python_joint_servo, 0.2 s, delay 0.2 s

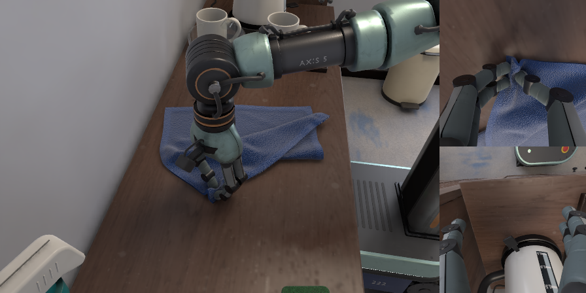R joints -14 0 124 0 -110 -90, 329 -238 906, 0 0 -100, 0 100 0, 126, tips 0 -75 146, 12 74 147, -12 74 147. L joints 27 24 52 20 -83 136, 518 461 822, -3 2 -100, 87 -50 -3, 5, tips 0 12 145, 12 -11 147, -12 -11 147. Torso joints 827. Camera 444 859 1323, 12 -70 -71, -99 -17 0
right.servo_j([-0.247, -0.001, 2.164, -0.002, -1.918, -1.572])
right.gripper.move(0.126)
right.move_thumb(0.000, -0.075, 0.146)
right.move_index(0.012, 0.074, 0.147)
right.move_middle(-0.012, 0.074, 0.147)
left.servo_j([0.468, 0.418, 0.902, 0.351, -1.441, 2.368])
left.gripper.move(0.005)
left.move_thumb(0.000, 0.012, 0.145)
left.move_index(0.012, -0.011, 0.147)
left.move_middle(-0.012, -0.011, 0.147)
torso.move(0.827)

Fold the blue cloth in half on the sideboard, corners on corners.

right.servo_j([-0.244, -0.004, 2.162, -0.005, -1.919, -1.573])
left.servo_j([0.502, 0.402, 0.846, 0.322, -1.432, 2.362])
left.gripper.move(0.000)
left.move_thumb(0.000, 0.006, 0.145)
left.move_index(0.012, -0.004, 0.147)
left.move_middle(-0.012, -0.003, 0.146)
